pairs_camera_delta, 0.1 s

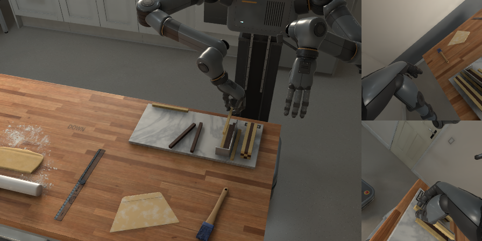R 192 -46 1461, -5 75 65, 97 20 -15, 6, tips 17 36 124, 25 59 125, 6 58 125, -13 42 59. L 351 -64 1227, 2 72 69, 27 -67 69, 96, tips 17 13 122, 29 -106 123, 6 -107 125, -18 -107 121. Base. Camera 1979, -2 -72 -69

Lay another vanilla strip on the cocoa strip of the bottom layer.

R: position x=+0 y=+4 z=+2 rotation rx=+1.5 ry=-0.3 rz=-1.1 grip=-6 thumb thumb_x=+1 thumb_y=+6 thumb_z=-2 index index_x=+0 index_y=-3 index_z=-1 middle middle_x=+0 middle_y=-4 middle_z=-2 ring ring_x=+0 ring_y=+0 ring_z=+0 | L: position x=+0 y=+0 z=+0 | base forward=+0 left=+0 turn_left=+0.0
